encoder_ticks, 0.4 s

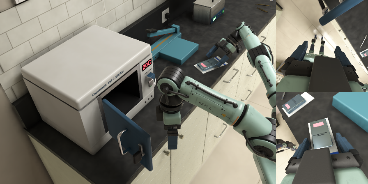R joints 82 51 -24 33 70 102 -117, 131 -724 928, 71 28 -65, 37 -93 0, 94. L joints -41 46 -16 31 -10 108 25, 429 -18 1157, 0 0 -100, 0 -100 0, 94. Torso joints 312. Camera 477 570 1871, 6 -74 -67, -100 -1 -8
2978,2629,1777,2428,2848,3212,713,94,1580,2566,1863,2400,1938,3281,2336,94,312

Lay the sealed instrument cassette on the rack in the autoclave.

2977,2631,1777,2430,2847,3209,710,94,1580,2566,1863,2400,1938,3282,2336,94,312
